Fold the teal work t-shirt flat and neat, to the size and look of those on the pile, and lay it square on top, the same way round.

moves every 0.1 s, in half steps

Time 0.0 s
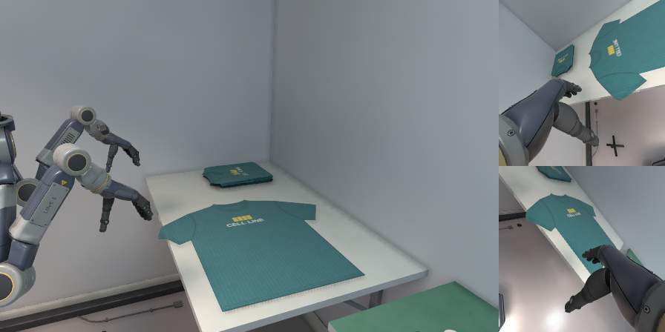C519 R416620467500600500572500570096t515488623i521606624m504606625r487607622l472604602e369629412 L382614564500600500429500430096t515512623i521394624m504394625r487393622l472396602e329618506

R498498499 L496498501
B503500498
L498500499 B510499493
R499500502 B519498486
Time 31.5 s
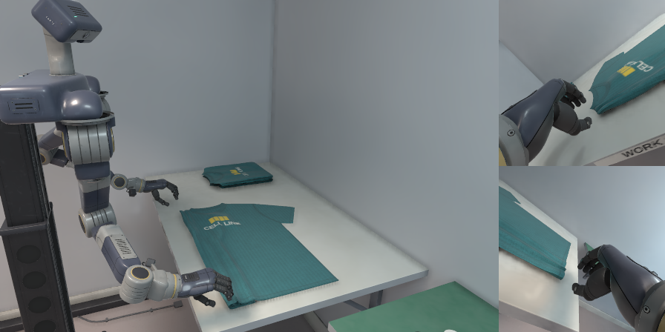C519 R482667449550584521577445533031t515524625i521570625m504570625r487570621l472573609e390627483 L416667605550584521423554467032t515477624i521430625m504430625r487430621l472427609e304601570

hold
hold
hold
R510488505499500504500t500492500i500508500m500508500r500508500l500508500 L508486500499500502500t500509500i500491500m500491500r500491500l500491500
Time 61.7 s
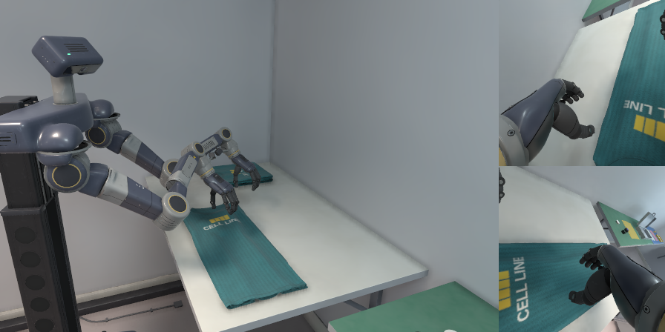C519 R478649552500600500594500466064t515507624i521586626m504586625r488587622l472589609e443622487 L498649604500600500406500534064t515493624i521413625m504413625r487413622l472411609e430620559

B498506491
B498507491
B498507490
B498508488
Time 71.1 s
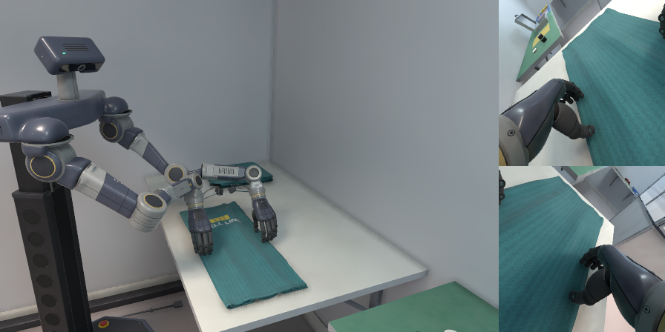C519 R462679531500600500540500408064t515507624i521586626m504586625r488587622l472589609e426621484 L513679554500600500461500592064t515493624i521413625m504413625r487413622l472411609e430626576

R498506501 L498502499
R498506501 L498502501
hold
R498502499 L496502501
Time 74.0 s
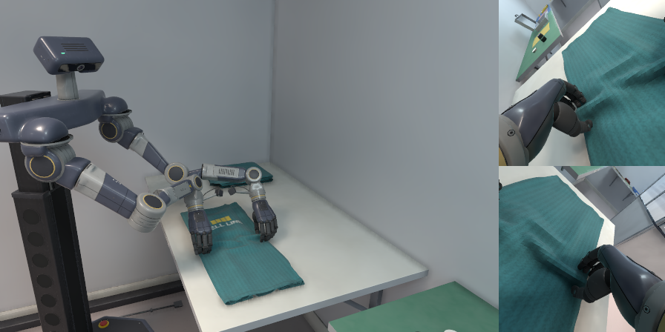C519 R462680532500600500540500408036t515518624i521570626m504569625r488566622l472590609e426622484 L514680553500600500460500592037t515482624i521430625m504432625r487434622l472431609e430625576

R498506499i500494500m500496500r500494500 Lt500494500i500505500m500505500r500506500l501505500
Rt500505500i500494500m500496500r500494500 Lt500494500i500505500m500505500r500506500l501506500
Rt500505500i500493500m500496501r500494500 Lt500493500i500505500m500505500r500506500l500506500
Rt500505500i500493500m500496501r500494500 Lt501493500i500505500m500505500r500506500l500505500
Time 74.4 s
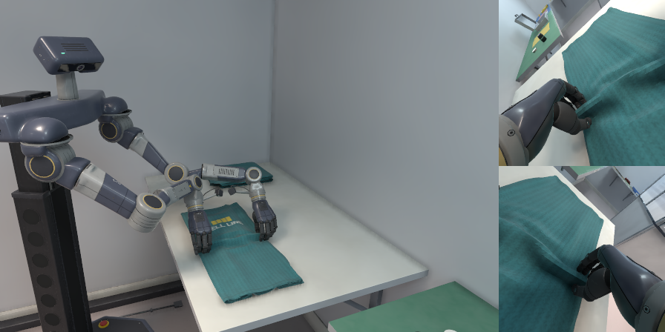C519 R462680531500600500540500408027t515521625i521564626m504564625r488559622l472590609e426622484 L514680553500600500460500592026t514477625i521436625m504437625r487442622l473438609e430625576

Rt500506500i500493499m500495500r500494499 Lt501493500i500505500m500505500r500506500l500505500
Rt500506500i500492499m500494500r500494499 Lt500492499i500505500m500505500r500506500l500506500
Rt500506500i500493500m500495500r500495500 Lt500492499i500505500m500505500r500506499l500506500
Rt500507500i500494500m500495500r500495500 Lt500492499i500505500m500505500r500506499l500506500
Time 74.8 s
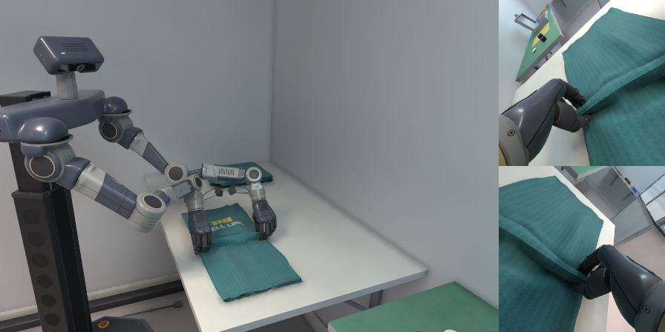C519 R462680531500600500540500408015t515526625i521556626m504557626r488551622l472590609e426622484 L514680553500600500460500592012t515470625i521442626m504444625r487450622l472446610e430625576

Rt500507500i500492499m500495500r500496500 Li500505500m500505500l500506500
R498506501t500508499i500492498m500495500r500497500 Lt500498500i500506500m500505500
Rt500503499i500493498m500494500 Li500506500m500506500
Rm500494499 Li500507498m500506499
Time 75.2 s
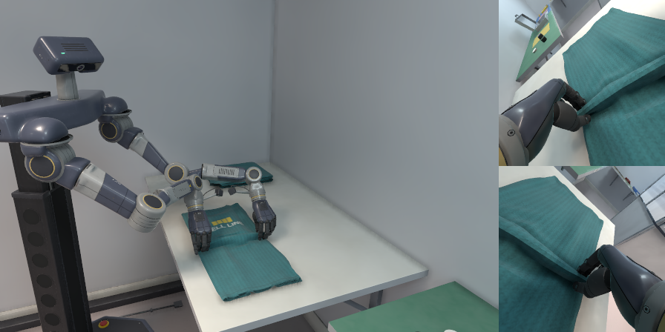C519 R462680532500600500540500408009t514528625i521552626m504552626r488548622l472590609e426622484 L514680553500600500460500592009t515471625i521446626m504447626r487453621l472451610e430625576

R498504499t501512497i499494498m500497498 Lt500493499i500504499m500502499
Rt503525492i499488495m501496496l501499500 Lt502479494i499509496m500504497
R498506501t504536486i498482492m501493495 Lt503467488i498515494m501507496
Rt504537484i498481491m501491495l500498500 Lt505461483i497520491m501510495
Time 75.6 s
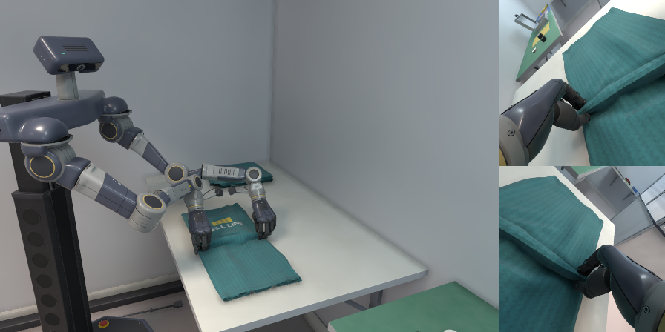C519 R462680532500600500540500408005t515531624i522550625m505551625r488548622l473589609e426622484 L514680553500600500460500592005t515468625i522448626m505448626r487453621l472451609e430625576

Rl500498501
Rl500498501 L496506499m500511494
Lt504462482i496521490m500512494
Ri499480491l500501500
hold
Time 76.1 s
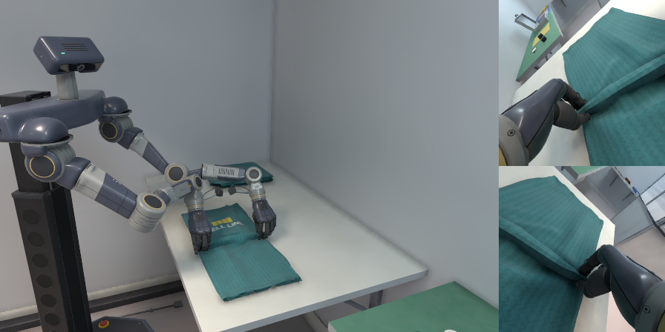C519 R462680532500600500540500408004t514532624i520550626m505551625r487548622l472588610e426622484 L514680553500600500460500592004t515467625i522448626m504448626r487453621l472451609e430625576

hold
Rt505535484 L496508501
hold
hold
hold
L496506499
hold
R498504499
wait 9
R499500498 L496502501
R499492498e499488502 L496494501e501486502
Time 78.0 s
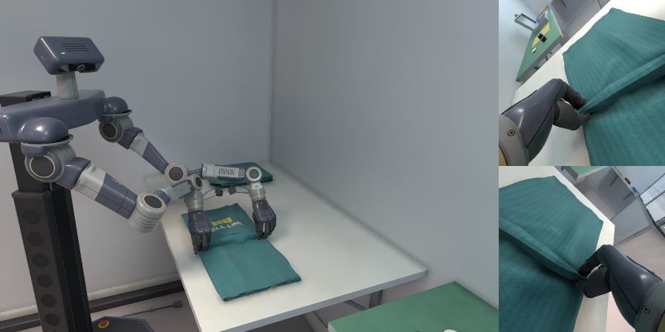C519 R462680531500600500540500408003t514532624i520550625m505551625r487548622l472588610e426622484 L513680553500600500460500592004t515467625i523448626m504448626r487453622l472451609e430625576

R498480501e499476502 L496484499e501474502
R498470501e499468502 L496470499e502464501
R498462499e501462502 L496460499e502458501
R498452499e502456501 L496450499e502454501
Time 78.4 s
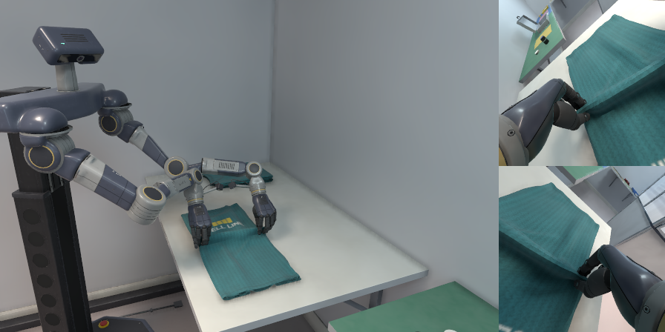C519 R462673532500600500540500408003t514532624i520550625m505551625r487549622l472588610e426615484 L513673553500600500460500592004t515467625i523448626m504448626r487453622l472451609e430619576

R498444499e502454501 L496444499e502454501
R498448499e502454499 L498448499e504454501
R498460499e501458502 L498458499e505454503
R498460499e501460502 L498458499e505454503
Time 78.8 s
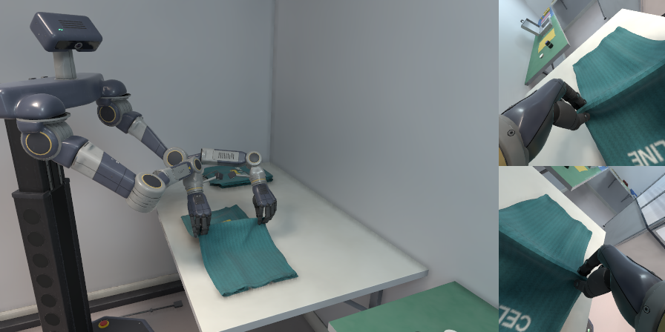C519 R462662532500600500540500408003t514532624i520550625m505551625r487549622l472588610e426606484 L513662553500600500461500592004t515467625i523448626m504448626r487453622l472451609e430610576

R498460499e501460502 L498460501e505454503
R498458499e501460502 L498458501e504456501
R498460499e501462502 L496460501e502458501
R498462499e501462502 L496460499e503458503
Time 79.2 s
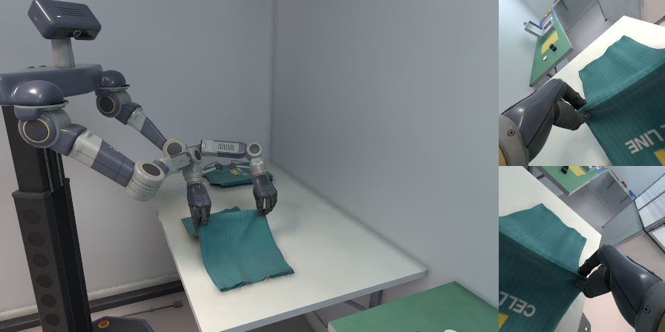C519 R462654532500600500540500408003t514532624i520550625m505551625r487549622l472588610e426597484 L513655554500600500460500592004t515467625i523448626m504448626r487453622l472451609e430601576

R498464499e499460502 L496462499e503456503
R498460499e501458502 L498458501e505452503
R498456501e501458502 L498456499e504454501
R498458501e501460502 L496458499e504456501
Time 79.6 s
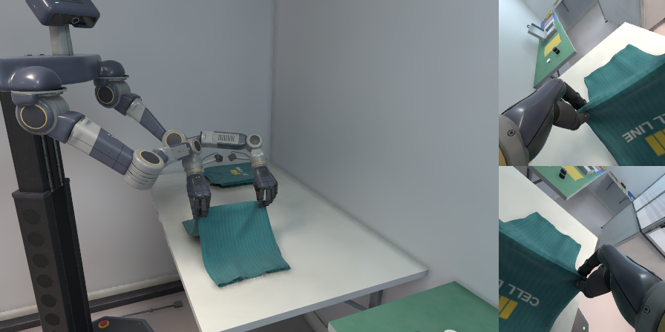C519 R462644532500600500540500408003t514532624i520550625m505551625r487549622l472588610e426588484 L513645553500600500460500592004t515467625i523448626m504448626r487453622l472451609e430592576

R498458499e501460502 L496458499e504456501
R498460499e501460502 L496460499e505454503
R498460499e501458502 L498460499e505454503
R498462499e501460502 L498460499e505454503
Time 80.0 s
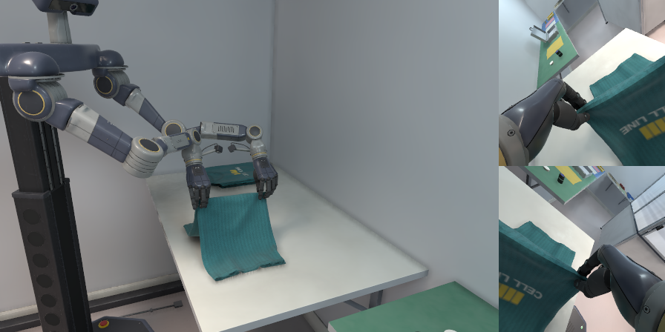C519 R462636532500600500540500408003t514532624i520550625m505551625r487549623l472588610e426579484 L513636553500600500461500592004t515467625i523448626m504448626r487453622l472451609e430583576

R498462499e501460502 L498458501e505456503
R498460499e501460502 L496458501e505456503
R498458499e501460502 L496458499e503456503
R498458499e501460502 L496458499e505454503
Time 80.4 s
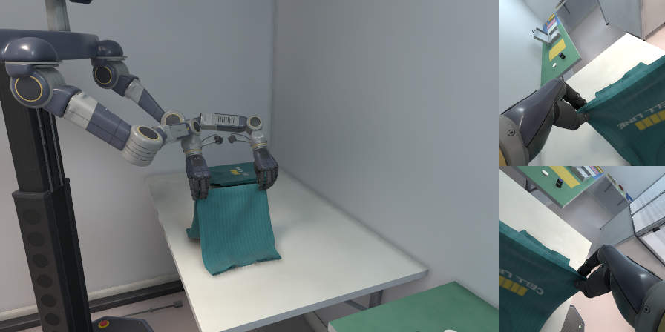C519 R462627532500600500540500408003t514532624i520550625m505551625r487549623l472588610e426570484 L513627553500600500461500592004t515467625i523448626m504448626r487453622l472451609e430575576

R498458499e501460502 L496458499e504454501
R498462499e501460502 L496460499e505454503
R498468499e499460504 L496468499e506454505
R498478499e499470504 L496478499e506462505
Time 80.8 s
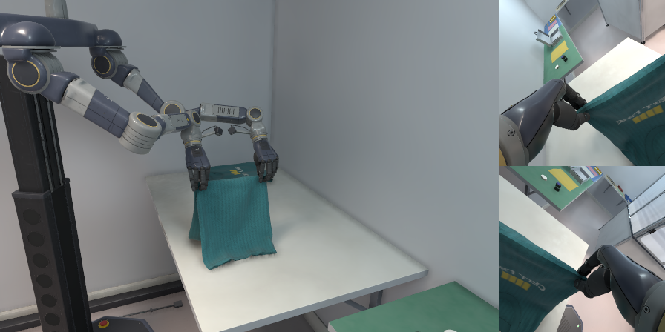C519 R462619531500600500539500408003t514532624i520550625m505551625r487549623l472588610e426562484 L513620554500600500461500592004t515467625i523448626m504448626r487453622l472451609e430566576

R498488501e499484504 L496486499e505476503
Le505490503
hold
R498496499
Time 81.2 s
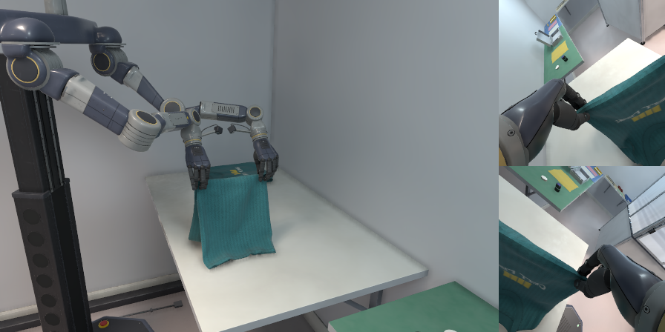C519 R462619532500600500540500408003t514532624i520550625m505551625r487549623l472588610e426560484 L513619554500600500461500592004t515467625i523448626m504448626r487453622l472451609e430564576

hold
hold
hold
hold
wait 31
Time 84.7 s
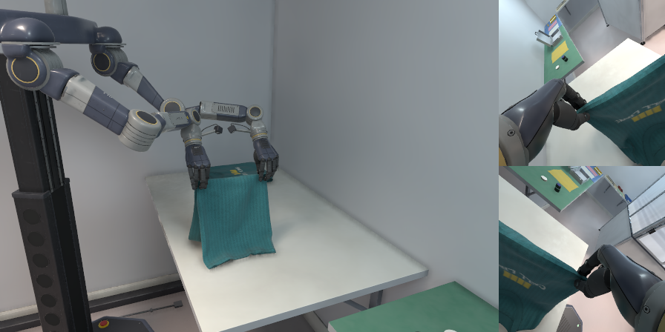C519 R462619532500600500540500408003t514532624i520550625m505551625r487549623l472588610e426560484 L513619554500600500461500592004t515467625i523448626m504448626r487453622l472451609e430564576

R498490499 L498488499
R496480499 L496478499498500499500
R496474499498500499500 L496472499
R498472499 L496472499
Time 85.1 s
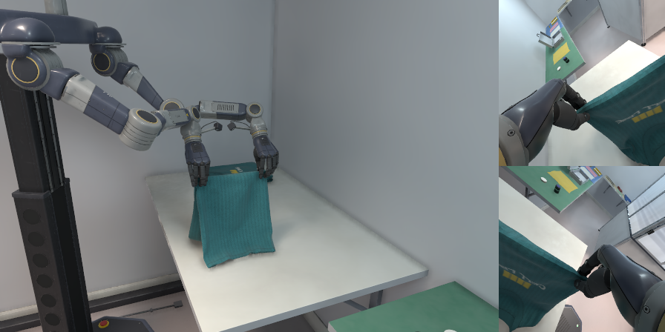C519 R462615531500600499540499408003t514532624i520550625m505551625r487549623l472588610e426559484 L513616553501600499460501592004t515467625i523448626m504448626r487453622l472451609e429564576

R498472501 L496468501
R496470499 L496468501498500501500
R496468499498500499500e513478501 L496468499
R498468501e521460502 L496466501498500499500
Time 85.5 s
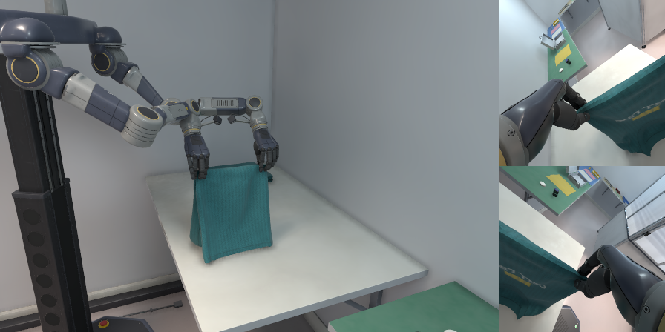C519 R462609531501600498540498408003t514532624i520550625m505551625r487549623l472588610e428556484 L513609554500600498460502592004t515467625i523448626m504448626r487453622l472451609e430563575

R496466501e525450501 L496464501
R496464501498500501500e523448502 L496464501498500499500
R496464501e520450505 L496462501
R495462504498498499500e516452506 L495462506498498499500
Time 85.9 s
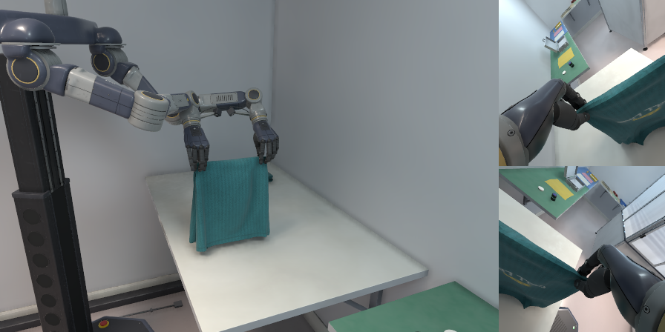C519 R462601532501600497539497408003t514532624i520550625m505551625r487549623l472588610e433545484 L513601554501600496460504592004t515467625i523448626m504448626r487453622l472451609e430563575

R493460506498496499500e515450508 L493460512498496499500
R493460510498494499500e513448511 L489460518498494499500
R494460514496494499500e511450516 L488460522498494499500
R494462516496494499500e508454521 L487462527496494499500
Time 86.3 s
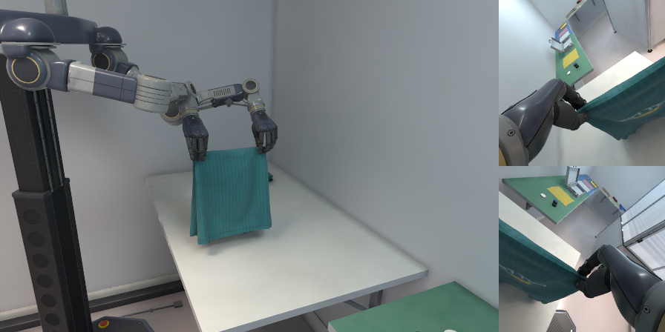C519 R461593534503600494543494410003t514532624i520550625m505551625r487549623l472588610e436534487 L512593558503600495457506590004t515467625i523448626m504448626r487453622l472451609e429564575

R495466518498494499500e506458519 L487464533496494499500
R493468519498494499500e504462520 L485468535498494499500
R493474521498490499500e502460522 L485474535498490501500
R493478521498486499500e501458518 L484478538498488501500
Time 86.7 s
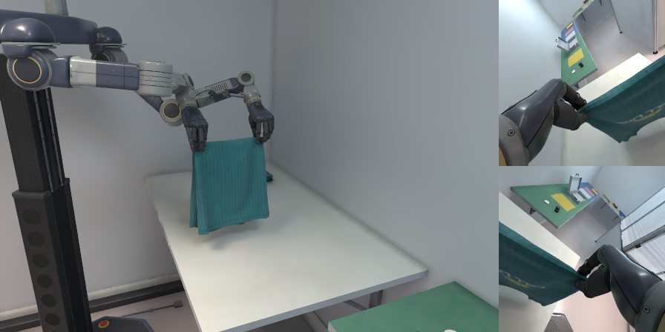C519 R460586538504600492548491413003t514532624i520550625m505551625r487549623l472588610e437525491 L509586565504600492452509587004t514467625i523448626m504448626r487453622l472451609e429565576

R494480523498486499500e500460521 L482480545498486499500
R495482526499486498500e496460524 L479482550499484498500
R496482528499484498500e495458526 L478484554499484498500
R494486529498484499500e493464527 L477486557498486501500
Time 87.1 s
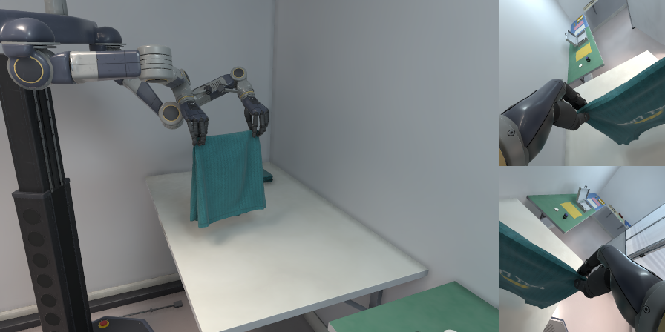C519 R460583544506599492558490419003t515532624i520550625m505551625r487549623l472588610e436516496 L506583576507599492442511581004t514467625i523448626m504448626r487453622l472451609e427568579

R493486527498484499500e493468525 L474486555498486501500
R493488527500484500500e492468523 L473488551499486498500
R495492524500486500500e493478519 L472492548500484500500
R492494521499486498500e494488516 L473494543500484500500
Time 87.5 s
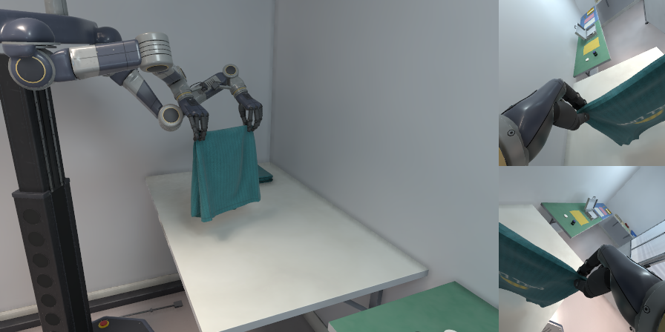C519 R459581551508599491567488426003t515532624i520550625m505551625r487549623l472588610e434509502 L501581589508599491433512573004t514467625i523449626m504448626r487453622l472451609e425571581

R491494519499484498500e497498511 L471494537500486500500
R491494519500484500500e498498507 L471494536500486500500
R490496517500486500500 L473494535500486500500
R492496517500486500500 L475496534500486500500
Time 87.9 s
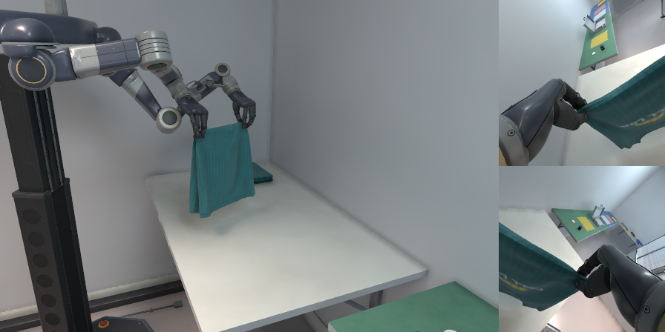C519 R458580556509599492575488434003t515532624i520550625m505551625r487549623l472588610e434508504 L495580597510599492425513565003t513467625i523449626m504448626r487453622l472451609e422574583

R492496517502486499500 L476496532500486500500
R492496515502486499500 L475496528501488502500
R491496513500488500500 L474496526501488502500
R491496511500490500500 L476496524500488500500
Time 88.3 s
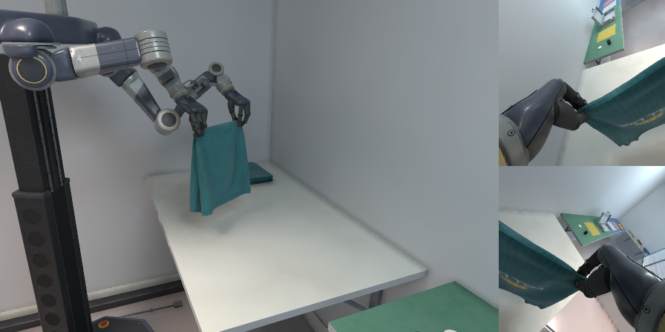C519 R457579559510599493580488442003t516532624i520550625m505551625r487549623l472588610e433508505 L491579604510599492420512559003t513467625i523449626m504448626r487453622l472451609e420576585

R491496511500490500500 L477498521500490500500
R491498511500490500500 L479498521500492500500
R492498509502490499500 L480498518500492500500e498502499
R493498506502492499500 L481496514500492500500
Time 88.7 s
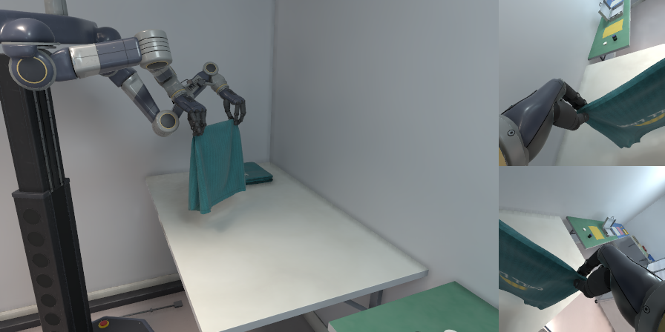C519 R455579562510599493585488448003t516532624i520550626m505551625r487548622l472588610e433508506 L486579609511599493416513552003t513467625i523449626m504448626r487453622l472451609e419577585

L489496505
R496498499500498500500
hold
hold
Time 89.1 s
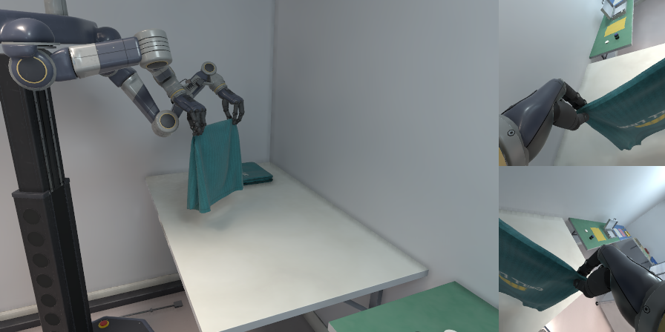C519 R455579563510599494586488450003t516532624i520550626m505551625r487548622l472588610e433508506 L485579611511599493414513550003t513467625i523449626m504448626r487453622l472451609e419577585

hold
L495498497
hold
hold
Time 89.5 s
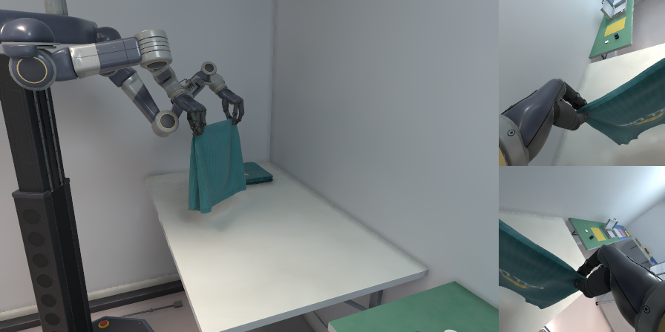C519 R455579563510599494586488450003t516532624i520550626m505551625r487548622l472588610e433508506 L485579611511599493414513550003t513467625i523449626m504448626r487453622l472451609e418577585

hold
hold
hold
hold
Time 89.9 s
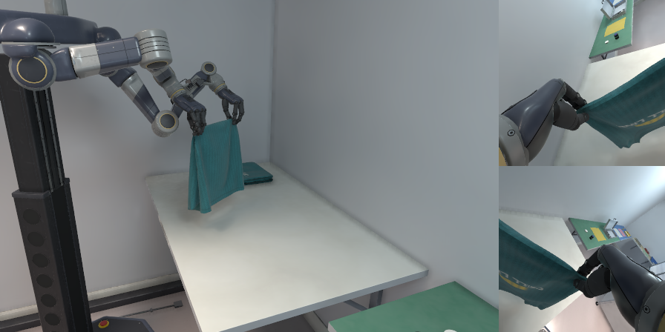C519 R455579563510599494586488450003t516532624i520550626m505551625r487548622l472588610e433508506 L485579611511599493414513550003t513467625i523449626m504448626r487453622l472451609e418577585

hold
hold
hold
hold
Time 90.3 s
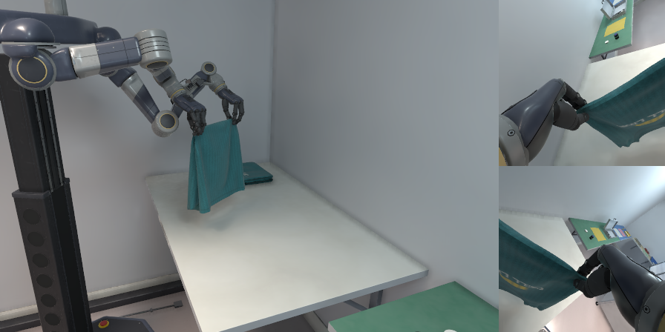C519 R455579563510599494586488450003t516532624i520550626m505551625r487548622l472588610e433508506 L485579611511599493414513550003t513467625i523449626m504448626r487453622l472451609e418577585

hold
hold
hold
hold
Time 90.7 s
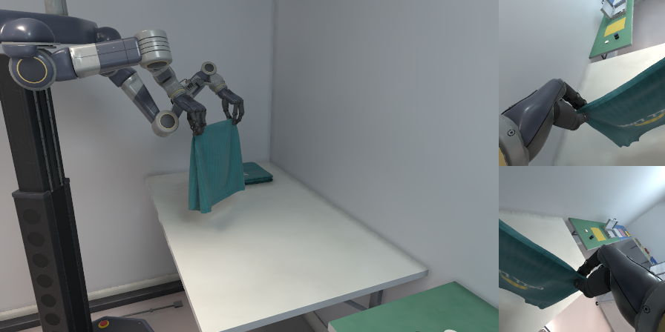C519 R455579563510599494586488450003t516532624i520550626m505551625r487548622l472588610e433508506 L485579611511599493414513550003t513467625i523449626m504448626r487453622l472451609e418577585

hold
hold
hold
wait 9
B501500504
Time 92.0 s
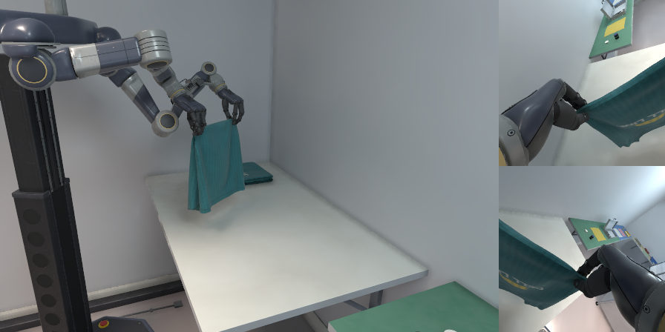C519 R455579563510599494586488450003t516532624i520550626m505551625r487548622l472588610e433508506 L484579611511599493414513550003t513467625i523449626m504448626r487453622l472451609e418577585

B504500512
B508501522
B512502531
B515502540
